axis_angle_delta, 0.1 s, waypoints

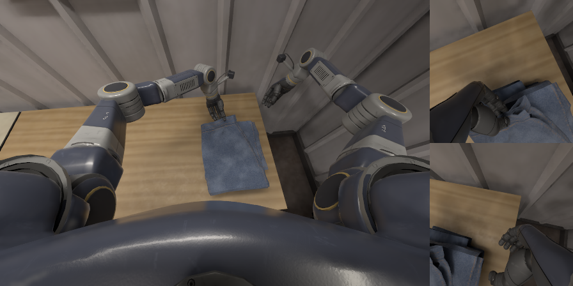R 566 -261 991, -58 44 -69, 77 0 -64, 53, tips 15 13 124, 21 81 125, 4 81 125, -12 81 121, -27 83 109. L 503 -45 957, -66 -38 -65, -67 -9 73, 4, tips 15 -34 125, 21 -52 126, 4 -53 127, -13 -48 122, -28 -49 109. Base. Head 0 66. Camera 95 -1 1566, 41 0 -91, 0 -100 0

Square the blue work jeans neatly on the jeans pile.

right position: -0.1 0.1 0.0; rotation: -0.32 -0.83 0.45 0.5; gripper: 5.3; thumb: 0.0 -0.1 0.0; index: 0.0 0.1 0.0; middle: 0.0 0.0 0.0; ring: 0.0 0.0 0.0
left position: 0.2 0.0 0.3; rotation: 0.03 1.00 0.00 1.6; gripper: 0.0; thumb: 0.1 -1.8 -0.6; index: -0.1 0.9 -0.4; middle: 0.0 0.5 -0.3; ring: 0.0 0.0 0.0; little: 0.0 -0.1 -0.1
base: 0.0 0.0 0.0
head: -0.4 -0.7
